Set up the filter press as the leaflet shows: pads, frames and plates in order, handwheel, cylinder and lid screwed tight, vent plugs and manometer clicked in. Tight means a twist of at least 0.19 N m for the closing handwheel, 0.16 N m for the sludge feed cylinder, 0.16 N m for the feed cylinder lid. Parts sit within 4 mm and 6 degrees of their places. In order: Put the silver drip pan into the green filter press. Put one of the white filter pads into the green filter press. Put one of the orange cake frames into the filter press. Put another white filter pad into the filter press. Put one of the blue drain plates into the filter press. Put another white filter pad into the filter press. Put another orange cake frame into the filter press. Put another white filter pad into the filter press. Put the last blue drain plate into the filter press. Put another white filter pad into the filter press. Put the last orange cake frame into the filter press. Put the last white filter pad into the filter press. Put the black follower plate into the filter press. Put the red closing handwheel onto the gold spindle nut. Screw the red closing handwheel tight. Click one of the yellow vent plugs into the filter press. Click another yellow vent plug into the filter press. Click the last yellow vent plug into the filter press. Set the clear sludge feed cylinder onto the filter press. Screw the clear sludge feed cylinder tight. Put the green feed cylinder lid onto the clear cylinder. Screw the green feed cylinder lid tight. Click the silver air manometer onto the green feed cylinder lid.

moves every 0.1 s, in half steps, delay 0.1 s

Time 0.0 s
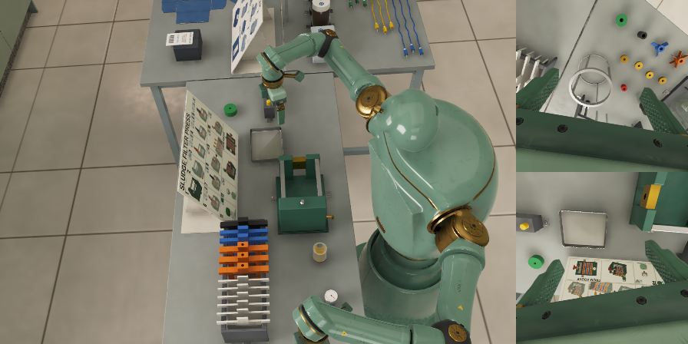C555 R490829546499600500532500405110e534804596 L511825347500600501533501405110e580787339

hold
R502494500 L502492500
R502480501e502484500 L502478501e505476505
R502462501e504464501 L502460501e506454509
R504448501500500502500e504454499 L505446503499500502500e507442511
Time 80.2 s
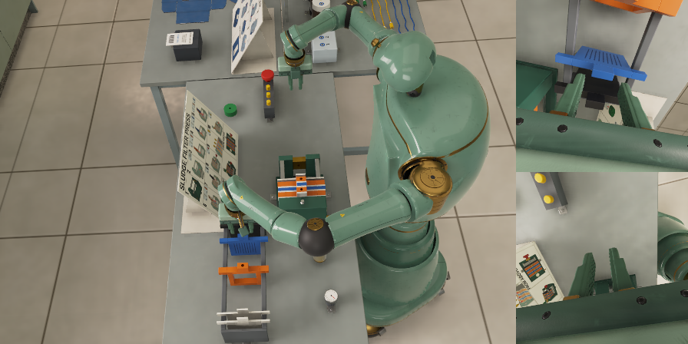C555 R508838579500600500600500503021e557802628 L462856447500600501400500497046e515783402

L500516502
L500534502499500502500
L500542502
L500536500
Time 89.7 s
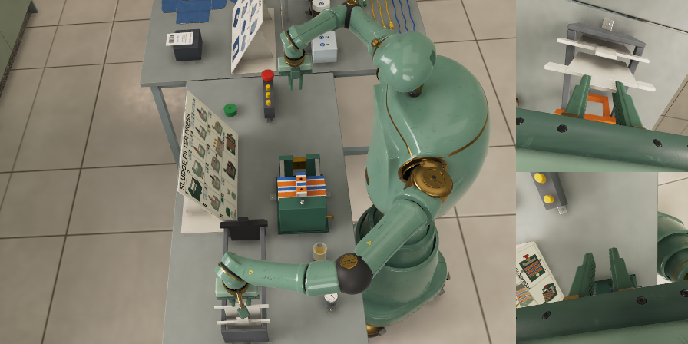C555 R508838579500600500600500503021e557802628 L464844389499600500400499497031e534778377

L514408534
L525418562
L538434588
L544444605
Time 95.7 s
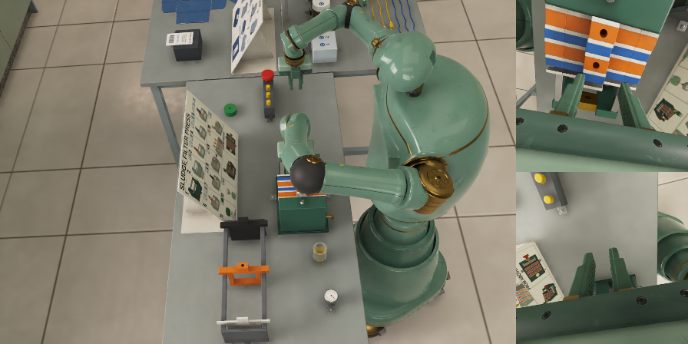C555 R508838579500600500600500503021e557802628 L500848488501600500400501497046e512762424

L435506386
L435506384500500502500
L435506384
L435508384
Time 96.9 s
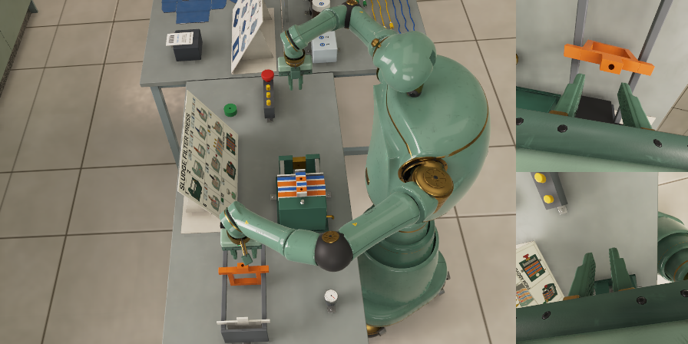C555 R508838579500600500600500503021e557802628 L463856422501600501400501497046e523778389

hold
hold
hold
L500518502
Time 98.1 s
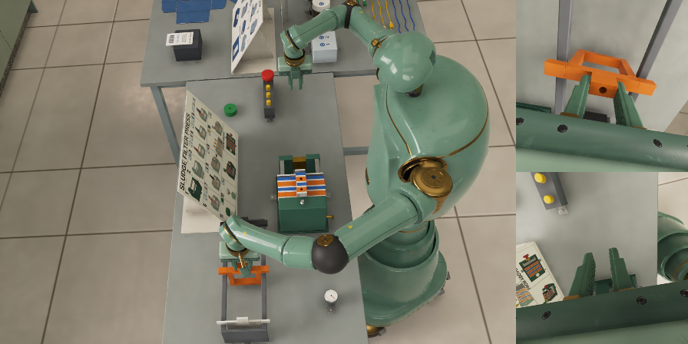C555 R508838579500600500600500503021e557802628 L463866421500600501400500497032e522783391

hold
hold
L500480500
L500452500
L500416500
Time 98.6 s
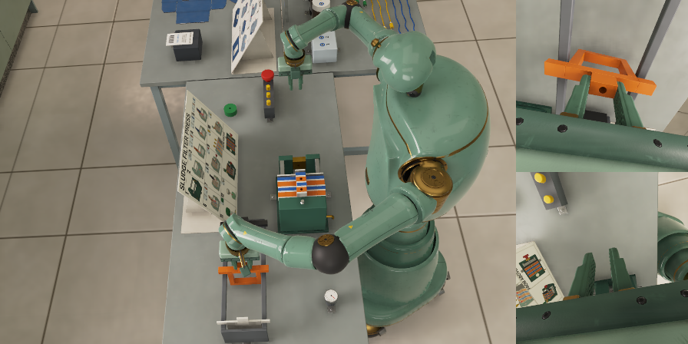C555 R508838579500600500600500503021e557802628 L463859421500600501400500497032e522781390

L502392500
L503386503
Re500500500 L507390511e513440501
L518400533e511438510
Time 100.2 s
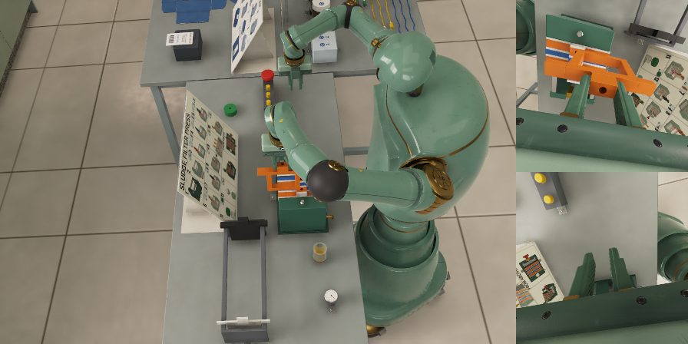C555 R508838579500600501600500503021e557802628 L499821489499600499400499497032e521745422

L558518601e496490594
L546516577
L531510552
L516506525
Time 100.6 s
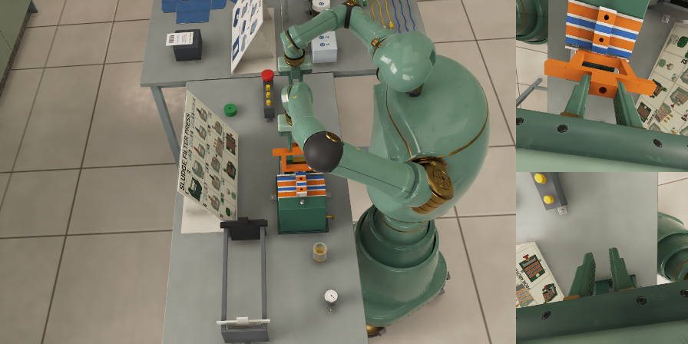C555 R508838579500600500600500503021e557802628 L507824503499600500400499497032e520744437

L506502507
hold
hold
L501520504
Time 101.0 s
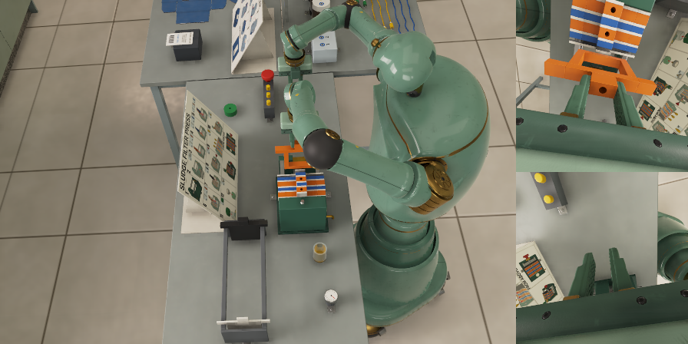C555 R508838579500600500600500503021e557802628 L508824504499600500400499497032e520744438

L501546504501502498500
L500578502
L500600500
L502602501
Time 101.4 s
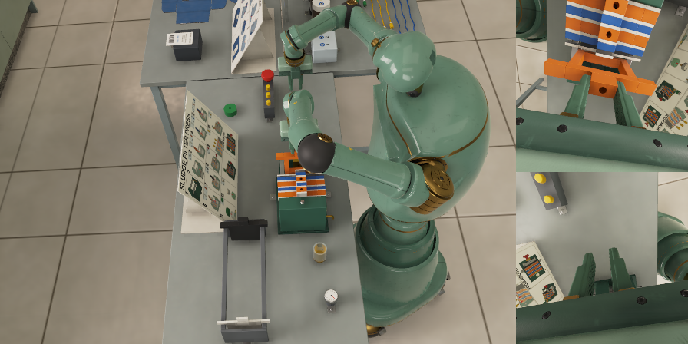C555 R508838579500600500600500503021e557802628 L507840505501600500400501498032e515753441

L502586501
L502566500
L501546496e494520510
L501524487e498506500
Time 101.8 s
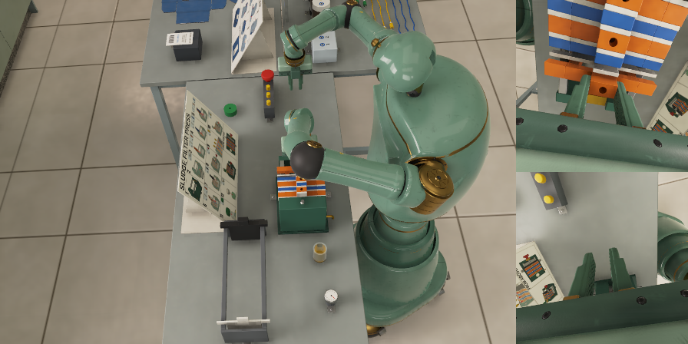C555 R508838579500600500600500503021e557802628 L508856504500600500400500498032e512762444

L502508483
L503500487
hold
hold
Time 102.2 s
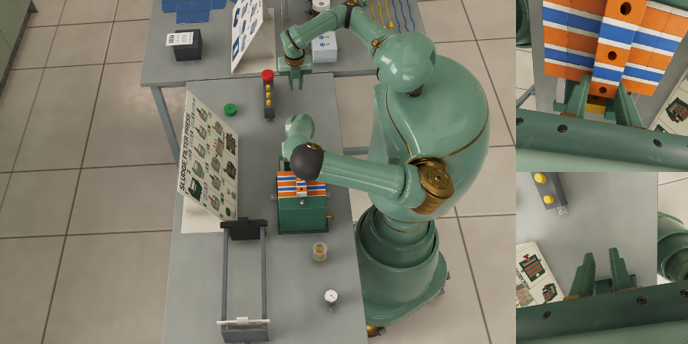C555 R508838579500600500600500503021e557802628 L508856502500600501400500498032e512762442

hold
L500500500500500500514
hold
hold
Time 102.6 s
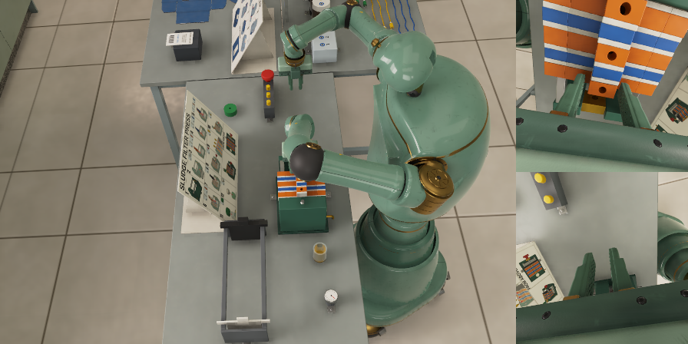C555 R508838579500600500600500503021e557802628 L508857502500600500400500498046e512762442

hold
L501488498
L501470498
L498462492
L493466481
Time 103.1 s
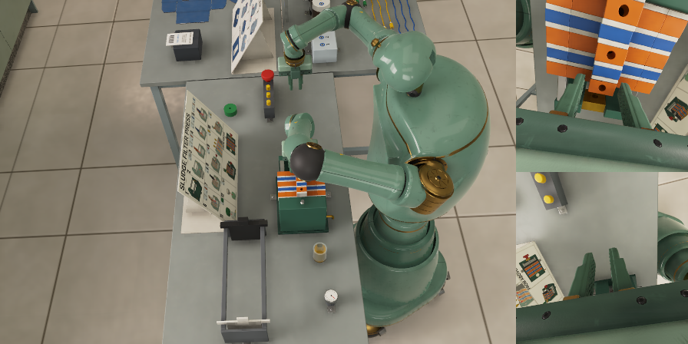C555 R508838579500600500600500503021e557802628 L508852502500600501400500498046e513759440

L483474457
L471482425
L463492398
L458500385
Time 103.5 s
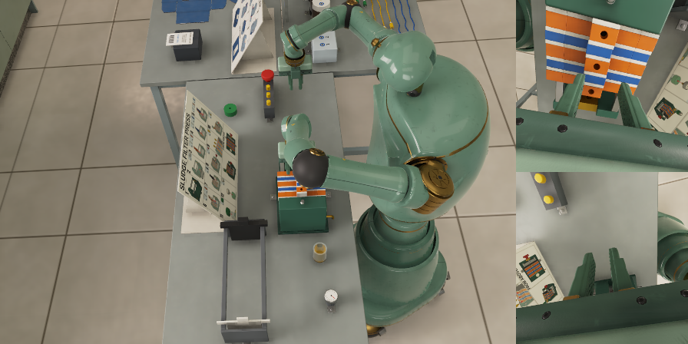C555 R508838579500600500600500503021e557802628 L503848490500600501400500498046e514757425

L457506381
L457508381498500500500
L455508381e530512412
L455508381e535520413
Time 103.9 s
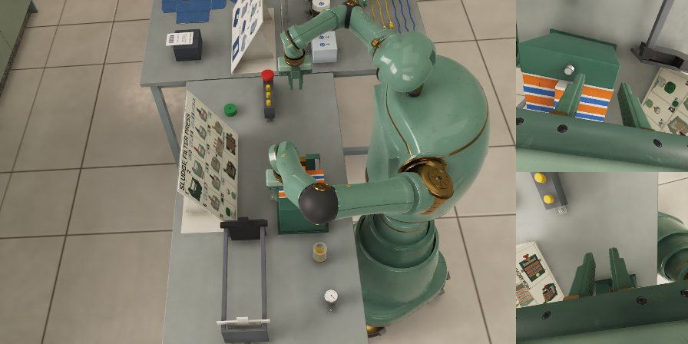C555 R508838579500600500600500503021e557802628 L493849461500600501400500498046e519760403

L455508381e536542411
L456510379
L454510379
L455508381
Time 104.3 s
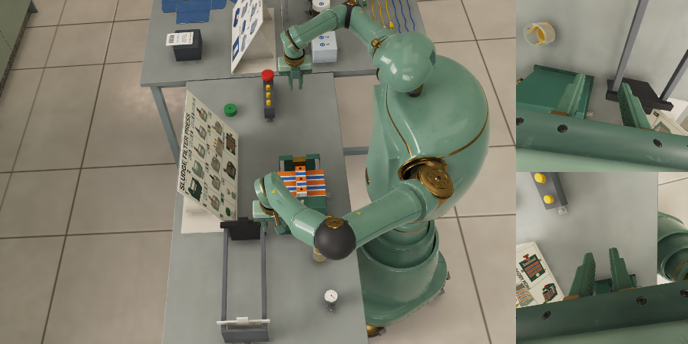C555 R508838579500600500600500503021e557802628 L483851436500600501400500498046e528768386

L455508381
L454508379
L455508381
L453508382e513520485
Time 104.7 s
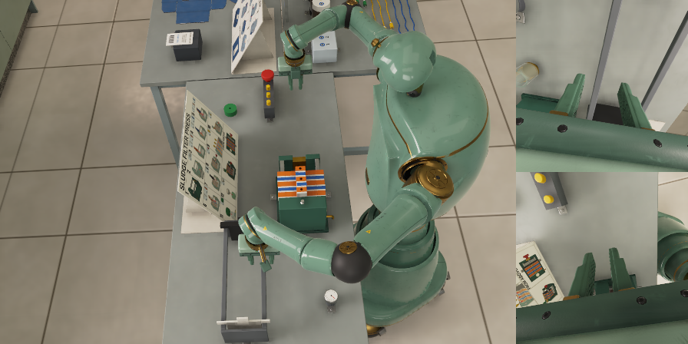C555 R508838579500600500600500503021e557802628 L474853410501600501400501498046e534774378

L456508385498498500500e501516496
L457508389
L463506408
L474504434
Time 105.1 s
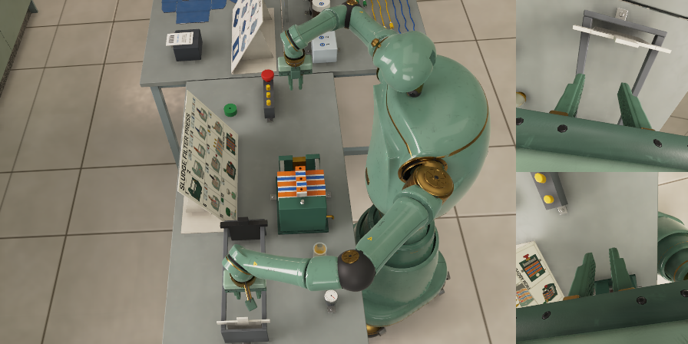C555 R508838579500600500600500503021e557802628 L466855387501600501400501497046e533779378

L483500463
L492498485
L498500499
hold
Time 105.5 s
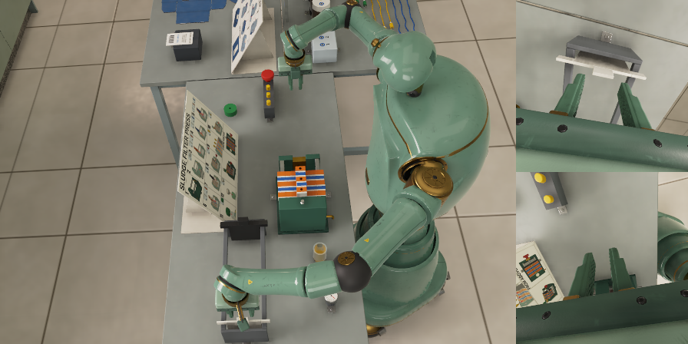C555 R508838579500600500600500503021e557802628 L464856382501600501400501497046e532780378

hold
hold
L500516502
L501534504499500502500
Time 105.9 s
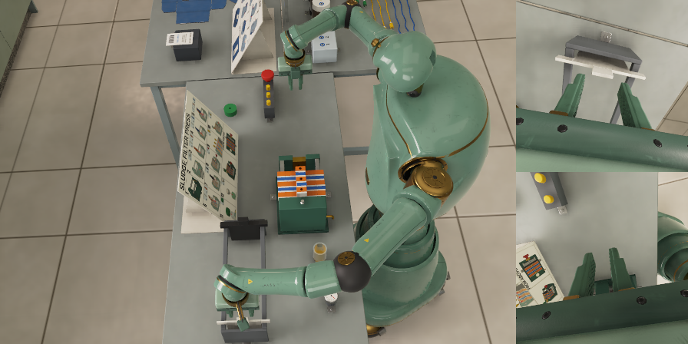C555 R508838579500600500600500503021e557802628 L464857382500600500400500497046e532781378

L499542502
L500538500
L500526500
L500514502500500500460
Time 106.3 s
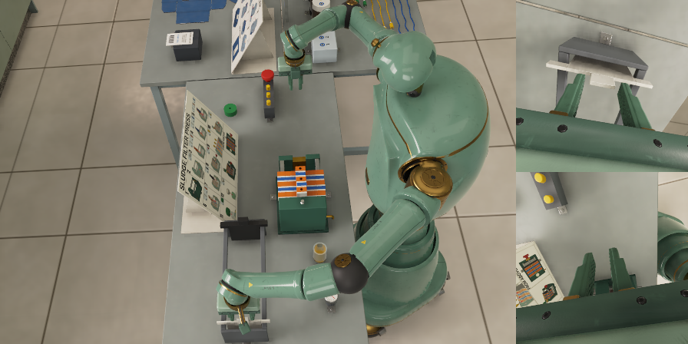C555 R508838579500600500600500503021e557802628 L463865382500600500400499497046e531785379

L500506502500500500460
L502502500500500500466
hold
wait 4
L502480500
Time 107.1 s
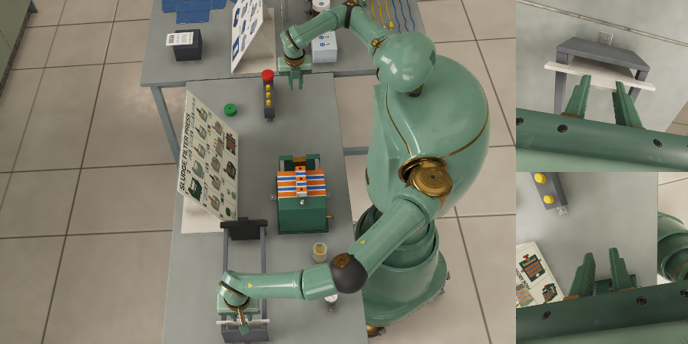C555 R508838579500600500600500503021e557802628 L463866382500600500400500497031e531786379

L502454500e507470494
L500418500
L500394500
L502390501
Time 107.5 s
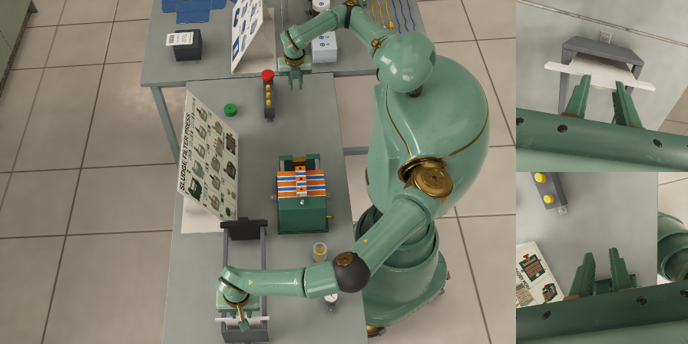C555 R508838579500600500600500503021e557802628 L463850382499600500400499497031e533778378

L506398509
L512408534e515452501
L523418560e513448503
L533430587
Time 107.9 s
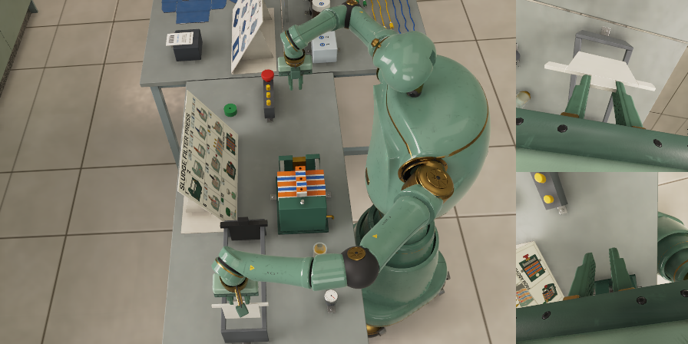C555 R508838579500600501600500503021e557802628 L466831389499600500400499497031e537767377

L540442606500500498500e507470504
L540452614
L543462617
L543468619
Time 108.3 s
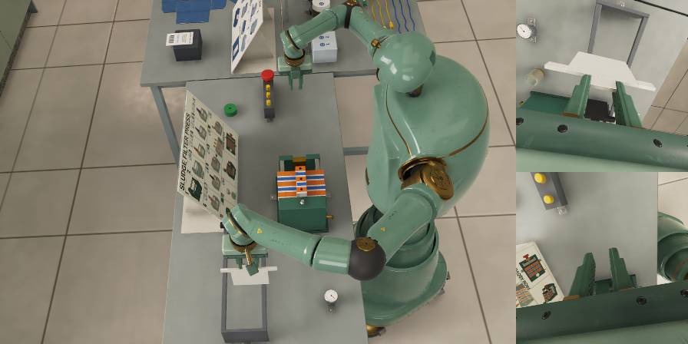C555 R508838579500600500600500503021e557802628 L474820412499600499400499497031e538761379

L544472621
L546478621
L546482623
L546486623e473462558
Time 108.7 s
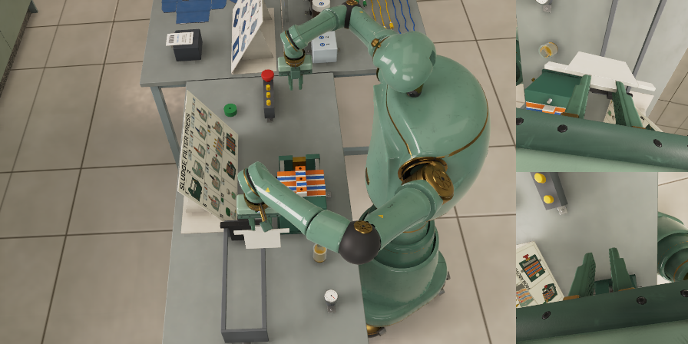C555 R508838579500600501600500503021e557802628 L483816438500600499400500497031e533753388

L544492623e471460569
L544498623
L547502625
L547508625
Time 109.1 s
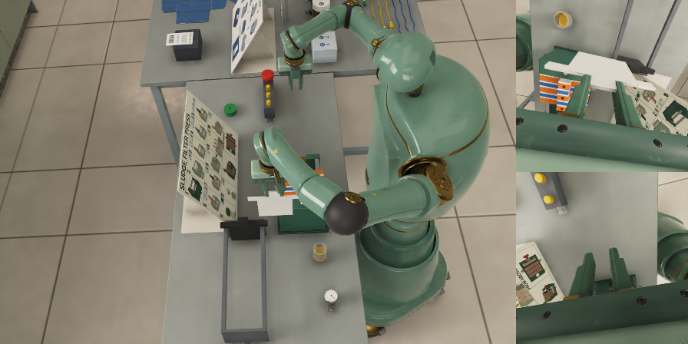C555 R508838579500600501600500503021e557802628 L492815464500600499400500497031e527746403

L547512625
L544516623
L544518623e481490608
L543520617
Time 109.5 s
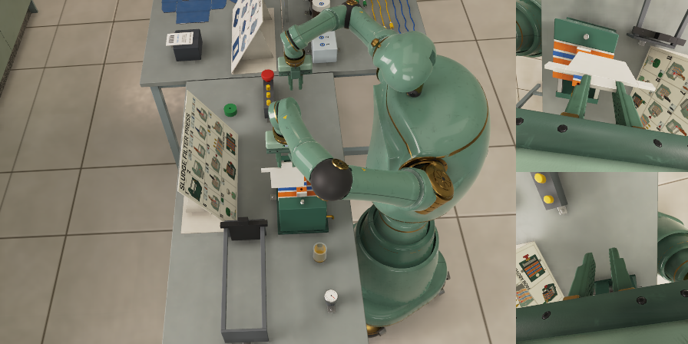C555 R508838579500600501600500503021e557802628 L501818489500600498400500497031e522743425

L542524607
L531526579
L519524551
L510514524
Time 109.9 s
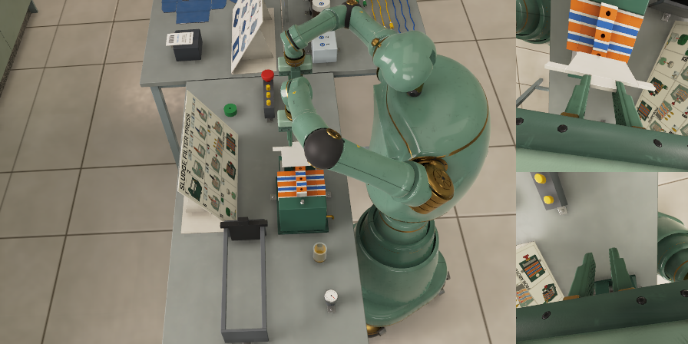C555 R508838579500600500600500503021e557802628 L507822506500600498400500497031e520744441

hold
L502498501
hold
L500504500
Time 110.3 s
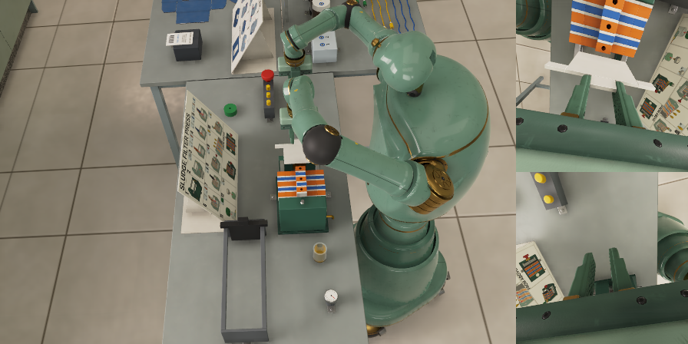C555 R508838579500600500600500503021e557802628 L508823508500600499400500497031e520745442

L501522498
L501548496
L501582498
L502608500e474556521
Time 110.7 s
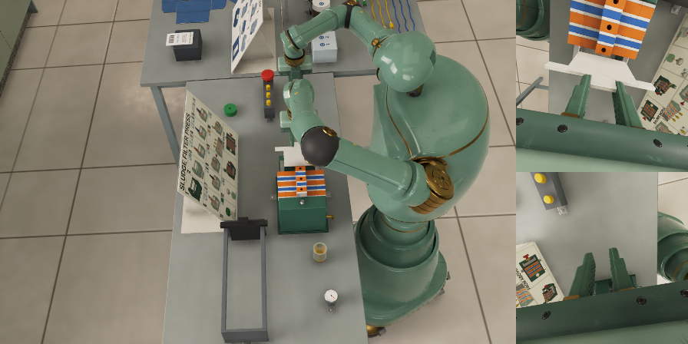C555 R508838579500600500600500503021e557802628 L507831507500600499400500497031e517750443

L502606501502502500500e478554520
L502588500
L502564500
L502546500
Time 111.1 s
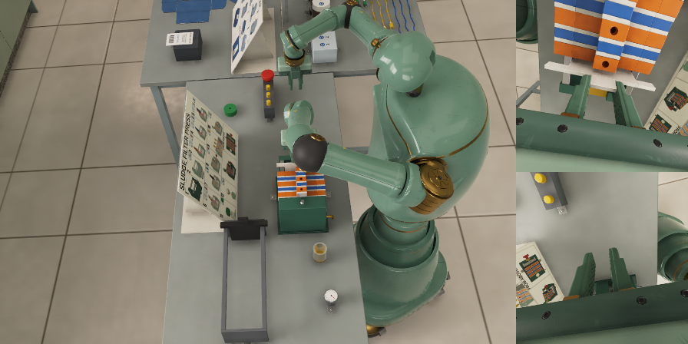C555 R508838579500600500600500503021e557802628 L508852507501600499400501498031e513761447

L500524500
hold
hold
L502500500500500500515
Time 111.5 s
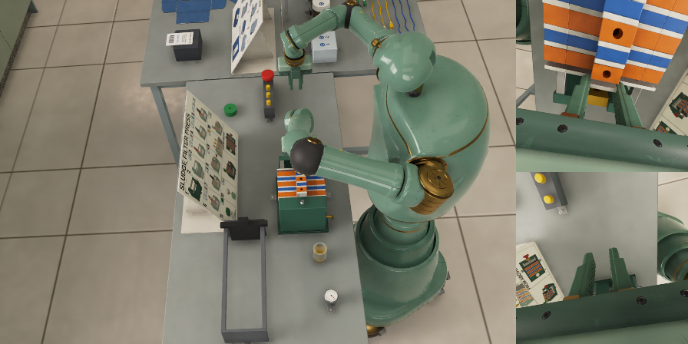C555 R508838579500600500600500503021e557802628 L508857507500600500400500498031e512763447

hold
hold
hold
L500496500
L500478498
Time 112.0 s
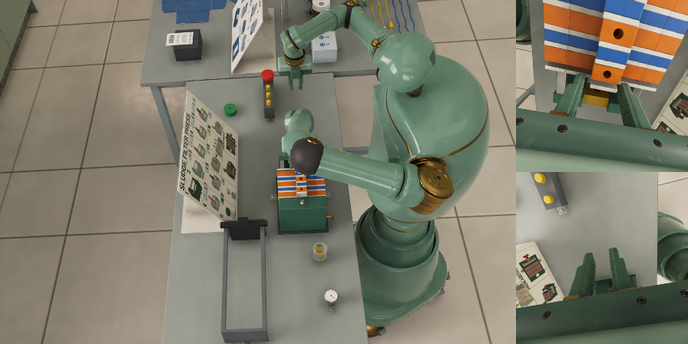C555 R508838579500600500600500503021e557802628 L508857507500600499400500498046e512763447

L497460497
L488456486
L471464472
L443482444
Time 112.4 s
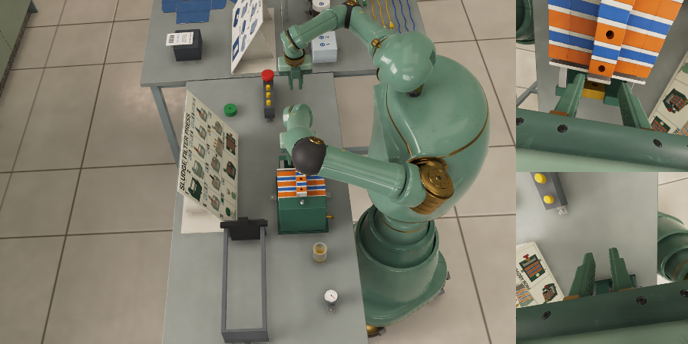C555 R508838579500600500600500503021e557802628 L505848504500600500400500498046e513759442

L421496422500498500500
L408504409
L405510406
L405512406e498526439
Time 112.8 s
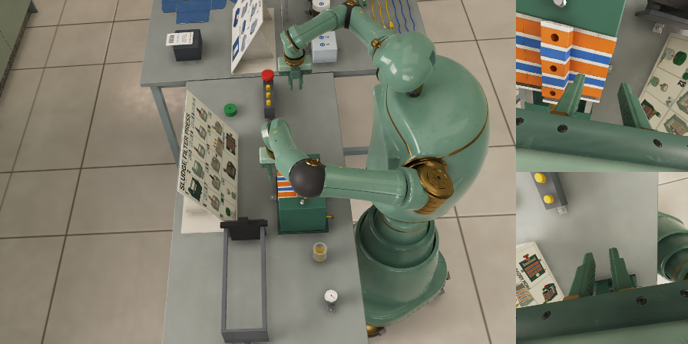C555 R508838579500600500600500503021e557802628 L484849484501600500400501497046e511764426

L403512406
L406514408
L413518414
L437524437
